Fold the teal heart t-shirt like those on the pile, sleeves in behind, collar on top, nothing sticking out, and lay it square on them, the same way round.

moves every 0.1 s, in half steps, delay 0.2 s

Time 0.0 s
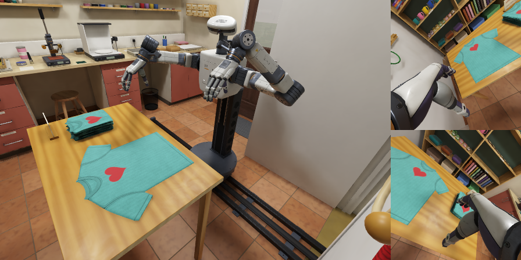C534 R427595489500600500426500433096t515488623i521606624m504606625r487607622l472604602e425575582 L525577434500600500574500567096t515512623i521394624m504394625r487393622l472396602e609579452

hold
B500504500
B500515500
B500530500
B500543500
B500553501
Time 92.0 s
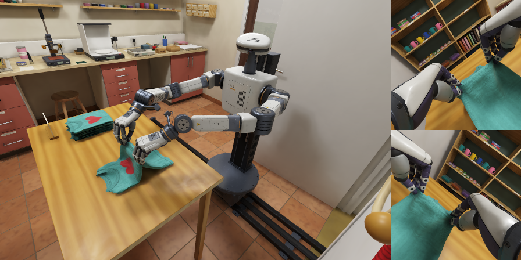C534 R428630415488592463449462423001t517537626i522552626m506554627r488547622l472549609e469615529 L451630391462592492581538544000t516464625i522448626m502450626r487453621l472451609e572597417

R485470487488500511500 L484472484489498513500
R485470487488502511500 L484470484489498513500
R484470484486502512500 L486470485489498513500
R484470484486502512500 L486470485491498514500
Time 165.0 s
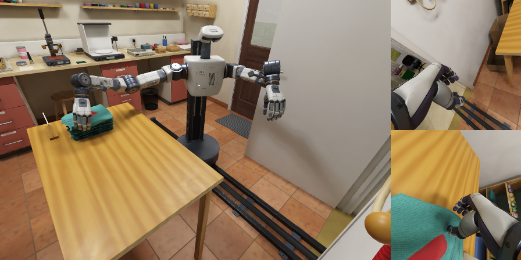C534 R365637456475597500547512412042t515518625i521575625m504576625r487576621l472578609e400613543 L590605447500600491495509599046t515484624i521423625m504422625r487422621l472420609e614593546

hold
hold
hold
hold
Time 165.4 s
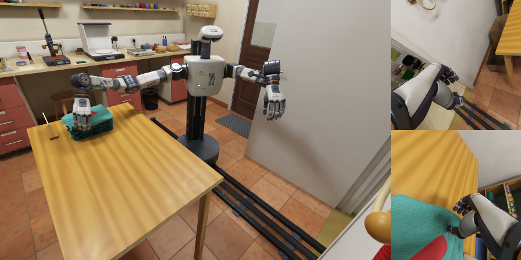C534 R365637456476597499547510412042t515518625i521575625m504576625r487576621l472578609e399613543 L590605447500600491495509599046t515484624i521423625m504422625r487422621l472420609e614593546

R500492500498500499500
R500480500497500497500
R501470503496500494500
R503466505494500494500
R503462509496502494500
R508458515497506495500
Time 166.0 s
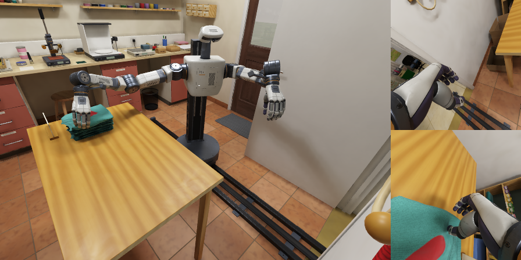C534 R365635456478597497547508412042t515518625i521575625m504576625r487576621l472578609e399612543 L590605447500600491495509599046t515484624i521423625m504422625r487422621l472420609e614593546

R512456523497508495500
R518456529497508495500
R521460534497506495500
R522466536497506497500
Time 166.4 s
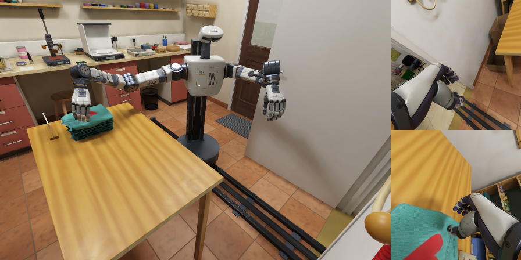C534 R367625459482598494544503410042t515518625i521575625m504576625r487576621l472578609e397611546 L590605447500600491495509599046t515484624i521423625m504422625r487422621l472420609e614593546

R522470536499506497500
R522472536499506497500
R521478534501506498500
R515484532500504500500e467432576
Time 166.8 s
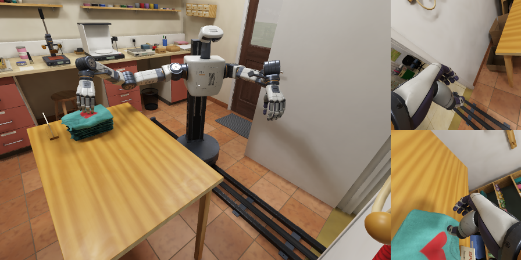C534 R372617466484598493540500408042t515518625i521575625m504576625r487576621l472578609e391611556 L590605447500600491495509599046t515484624i521423625m504422625r487422621l472420609e614593546

R518486529e470388593
R522484530500504500500
R520488529
R514494523499504497500
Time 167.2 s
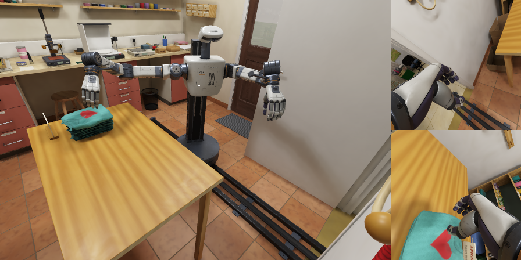C534 R376614472483598494537500407042t515518625i521575625m504576625r487576621l472578609e385597571 L590605447500600491495509599046t515484624i521423625m504422625r487422621l472420609e614593546

R507498517
hold
hold
hold
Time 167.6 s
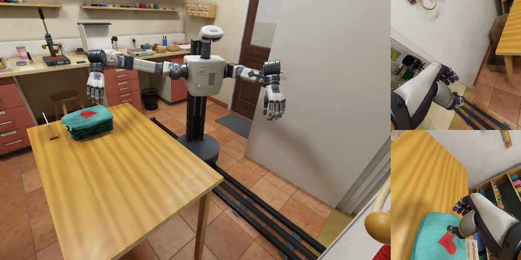C534 R380611478484598494534500406042t515518625i521575625m504576625r487576621l472578609e385587580 L590605447500600491495509599046t515484624i521423625m504422625r487422621l472420609e614593546

R506498500t500496500i500504500m500503500r500504500l500503500
R515496505t500485500i500516500m500515500r500516500l501512500
R527492509t500474499i500526500m500524500r500521500l500521496
R537490510t500475498i500525499m500526500r500523500l500518494
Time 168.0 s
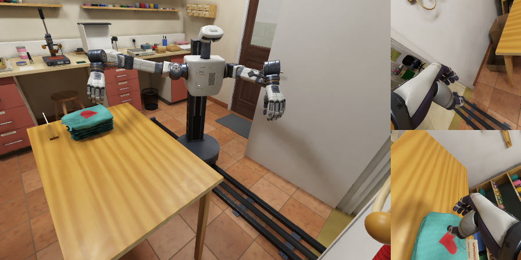C534 R381611478484598494534500406043t515518625i521576625m504576625r487576621l472579609e385587581 L590605447500600491495509599046t515484624i521423625m504422625r487422621l472420609e614593546

R545488510t500484498l499513494
R551488512r500508500
R558484514r500504500
R562484516
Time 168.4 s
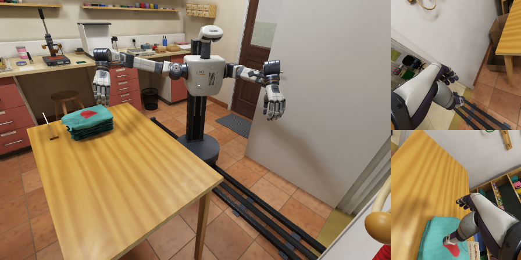C534 R388609480484598494534500406096t515490623i521605624m504605626r487603622l473600605e385585583 L590605447500600491495509599046t515484624i521423625m504422625r487422621l472420609e614593546

R565484514
R567484515
R564484516e504486501
R564484516e504484499
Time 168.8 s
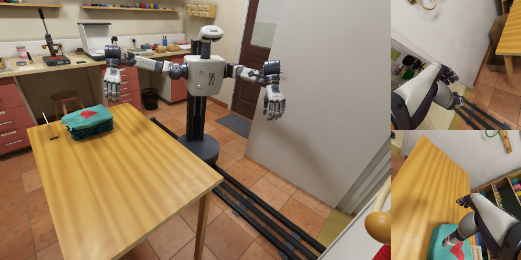C534 R401606483483598493534500406096t515488623i521606624m504606626r487607622l472604602e385583585 L590605447500600491495509599046t515484624i521423625m504422625r487422621l472420609e614593546

R560484515
R555486513
R547488511
R541490509
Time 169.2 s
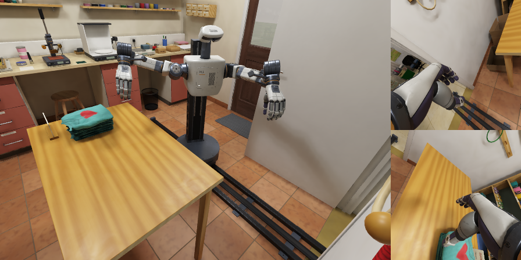C534 R415602486483598494534500406096t515488623i521606624m504606626r487607622l472604602e386580585 L590605447500600491495509599046t515484624i521423625m504422625r487422621l472420609e614593546

R531494508
R520496504
R510496503
hold
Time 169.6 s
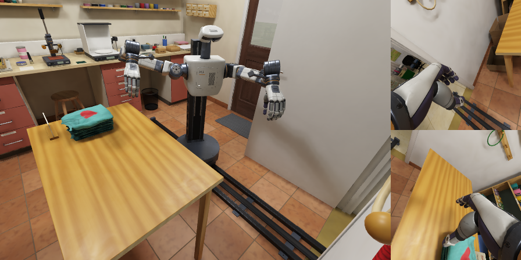C534 R423600488483598494534500406096t515488623i521606624m504606626r487607622l472604602e386578583 L590605447500600491495509599046t515484624i521423625m504422625r487422621l472420609e614593546

R500500500
hold
hold
hold
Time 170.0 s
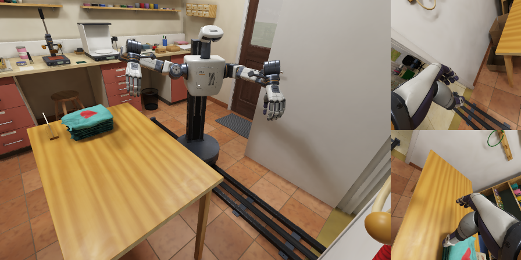C534 R425600489484598494534500406096t515488623i521606624m504606626r487607622l472604602e387577583 L590605447500600491495509599046t515484624i521423625m504422625r487422621l472420609e614593546

hold
hold
hold
hold
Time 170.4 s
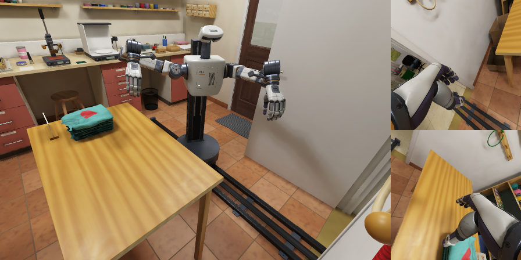C534 R425600489484598494534500406096t515488623i521606624m504606626r487607622l472604602e387577583 L590605447500600491495509599046t515484624i521423625m504422625r487422621l472420609e614593546

hold
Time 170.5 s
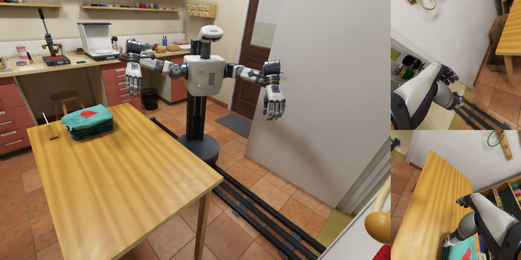C534 R425600489484598494534500406096t515488623i521606624m504606626r487607622l472604602e387577583 L590605447500600491495509599046t515484624i521423625m504422625r487422621l472420609e614593546

hold
hold
hold
hold
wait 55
done
